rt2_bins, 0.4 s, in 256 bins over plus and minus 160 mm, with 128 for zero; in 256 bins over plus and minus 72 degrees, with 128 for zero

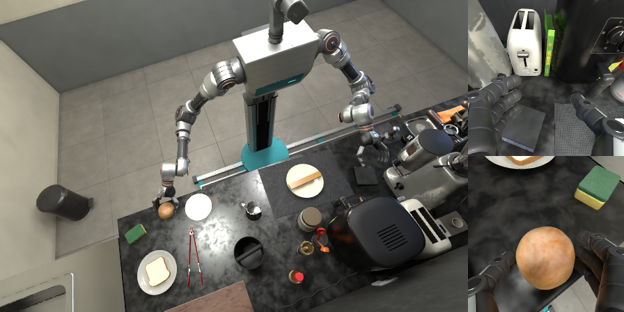R 419 -785 934, 56 -43 -70, -51 -85 12, 82, tips 0 -51 145, 23 50 147, 0 48 147, -23 47 147. L 639 248 1131, 82 -8 -56, -9 -100 0, 70, tips 0 44 145, 23 -42 147, 0 -43 147, -23 -42 147. Base. Camera 903 -435 2172, -46 8 -88, 34 94 -9

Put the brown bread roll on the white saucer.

0 128 128 128 128 128 128 126 128 134 128 128 122 128 128 124 128 128 124 128 128 128 128 128 128 128 113 128 128 128 128 128 128 128 128 128 128 128 128 128 128 128
